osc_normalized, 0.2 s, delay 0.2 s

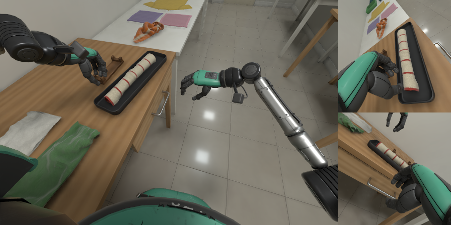R 506 18 912, 5 41 -91, 11 90 42, 35, tips 15 22 125, 21 72 126, 4 72 126, -13 73 122, -28 74 109. L 436 331 1010, 8 0 -100, -100 0 -8, 26, tips 15 -26 124, 21 -68 125, 4 -67 125, -13 -68 122, -28 -70 109. Base. Head 11 49. Camera 116 15 1317, 57 13 -81, 20 -98 -2

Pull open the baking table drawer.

[0.059, 0.146, -0.163, 0.066, -0.005, 0.017, 0.26, 0.000, 0.000, 0.000, 0.000, 0.000, 0.000, 0.000, 0.000, 0.000, 0.000, 0.000, 0.000, 0.000, 0.000, 0.000, 0.000, 0.000, 0.000, 0.000, 0.000, 0.000, 0.46, 0.000, 0.000, 0.000, 0.000, 0.000, 0.000, 0.000, 0.000, 0.000, 0.000, 0.000, 0.000, 0.000, 0.000, 0.000, 0.000, 0.000, 0.000, 0.000, 0.000]
